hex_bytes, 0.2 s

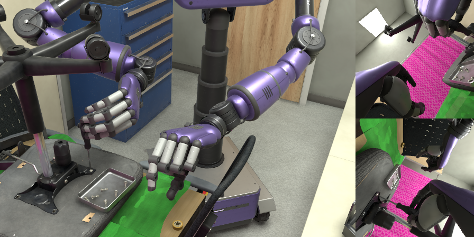R -275 692 1074, -83 22 -51, 51 -5 -86, 26, tips 26 56 218, 37 107 219, 7 109 219, -21 102 213, -48 106 191. L -24 759 866, -33 66 -68, 53 72 44, 45, tips 27 -33 218, 27 -132 220, 11 -76 130, -17 -71 116, -37 -68 104. Camera 1605, 1 52 86, 100 -2 0

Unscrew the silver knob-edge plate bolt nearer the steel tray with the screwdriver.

8268077F78827FD822EE8800800800800800800800800800800800800800800800800800800800800800BBE800800800800800800800800800800800800800800800
